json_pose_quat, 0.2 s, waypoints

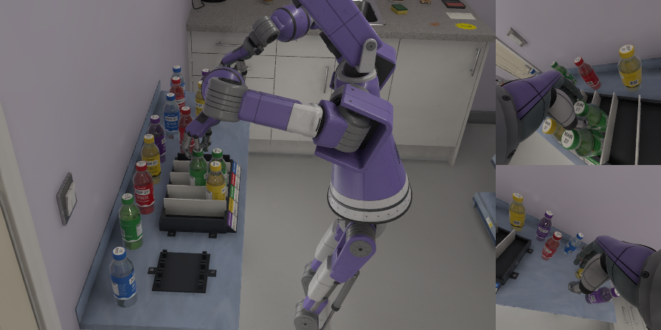R 419 -241 243, 0 0 -100, 100 -1 0, 39, tips 15 20 125, 24 73 125, 6 74 125, -10 40 66. L 438 89 174, 0 1 -100, -58 -81 -1, 39, tips 15 -19 124, 24 -74 125, 7 -73 125, -10 -40 65. Base. Camera 0 1376 1082, 18 -80 -58, -97 -23 3
{"right": {"position": [0.419, -0.241, 0.243], "rotation": [0.000, -0.709, -0.705, -0.001], "gripper": 0.039, "thumb": [0.015, 0.020, 0.125], "index": [0.024, 0.073, 0.125], "middle": [0.006, 0.074, 0.125], "ring": [-0.010, 0.040, 0.066]}, "left": {"position": [0.438, 0.089, 0.174], "rotation": [0.004, -0.952, 0.307, -0.001], "gripper": 0.039, "thumb": [0.015, -0.019, 0.124], "index": [0.024, -0.074, 0.125], "middle": [0.007, -0.073, 0.125], "ring": [-0.010, -0.040, 0.065]}, "base": [0.000, 0.000, 0.000]}

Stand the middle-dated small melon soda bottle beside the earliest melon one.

{"right": {"position": [0.418, -0.241, 0.243], "rotation": [-0.006, -0.711, -0.703, -0.006], "thumb": [0.015, 0.019, 0.125], "ring": [-0.010, 0.040, 0.065]}, "left": {"position": [0.436, 0.088, 0.176], "rotation": [0.003, -0.951, 0.310, -0.001], "gripper": 0.032, "thumb": [0.015, -0.024, 0.124], "index": [0.023, -0.070, 0.125], "middle": [0.007, -0.069, 0.125], "ring": [-0.010, -0.040, 0.066]}, "base": [-0.001, 0.000, 0.000]}
